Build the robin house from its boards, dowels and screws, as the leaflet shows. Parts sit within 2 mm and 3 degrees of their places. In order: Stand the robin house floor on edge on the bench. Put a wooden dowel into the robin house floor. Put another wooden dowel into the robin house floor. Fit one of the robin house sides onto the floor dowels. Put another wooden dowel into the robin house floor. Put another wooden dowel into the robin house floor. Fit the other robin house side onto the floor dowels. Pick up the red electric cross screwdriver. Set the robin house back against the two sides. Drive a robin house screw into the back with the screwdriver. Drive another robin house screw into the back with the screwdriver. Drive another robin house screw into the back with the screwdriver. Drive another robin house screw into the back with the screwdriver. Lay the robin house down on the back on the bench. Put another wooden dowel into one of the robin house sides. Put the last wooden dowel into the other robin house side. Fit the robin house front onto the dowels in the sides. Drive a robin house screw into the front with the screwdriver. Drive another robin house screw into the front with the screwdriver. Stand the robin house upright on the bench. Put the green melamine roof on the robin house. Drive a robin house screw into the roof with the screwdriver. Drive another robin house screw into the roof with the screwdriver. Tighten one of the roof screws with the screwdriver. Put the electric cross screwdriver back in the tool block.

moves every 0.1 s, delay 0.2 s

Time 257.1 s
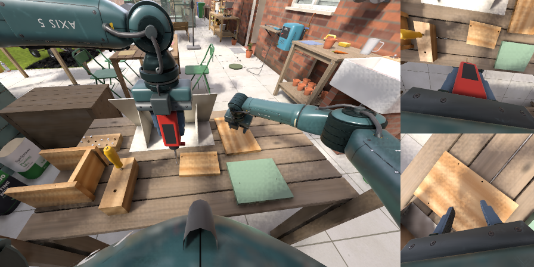C544 R543623384521591536586500449060e578553308 L479563317500600500600500500042e407504296 E500544

R502505500
hold
hold
hold
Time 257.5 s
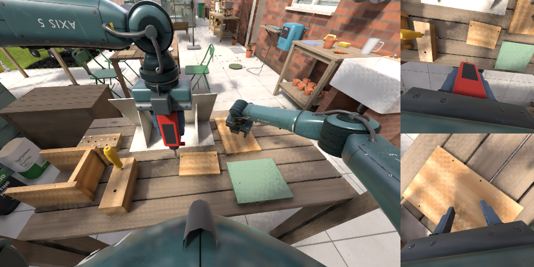C544 R545628384522591536586500449060e577556307 L479563317500600500600500500042e407504296 E500544

R500503500500501500500
R500510500
R500515500
R500515500
R500514499
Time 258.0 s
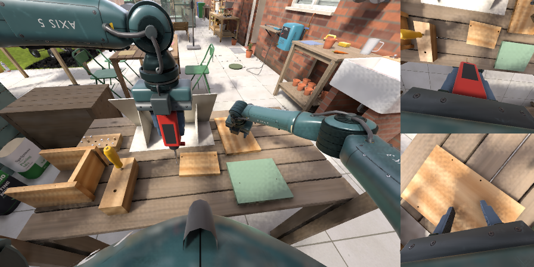C544 R545630384522591536586500448060e576557307 L479563317500600500600500500042e407504296 E500544

R500516499
R503518499
R507519500
R515519500
